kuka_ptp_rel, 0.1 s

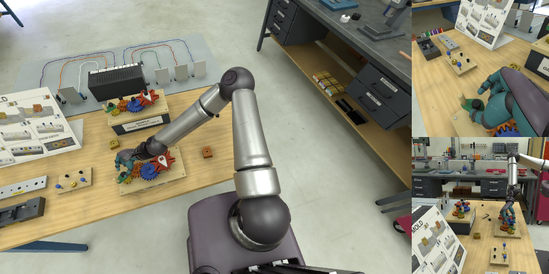R joints 3 76 55 106 17 -11 -40, 359 439 100, -42 45 -79, 73 68 0, 20, tips 15 22 124, 15 70 125, 7 43 67, -10 40 60, -21 40 54. Torso joints 765. Base. Camera 11 143 837, 53 -9 -85, -17 -99 0

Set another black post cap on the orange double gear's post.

PTP_REL {A1 1.80, A2 -1.14, A3 -0.05, A4 0.21, A5 0.07, A6 1.45, A7 0.17}
GRIP(19.0)
SET_little({little_x 0.5, little_y -1.4, little_z 0.6})
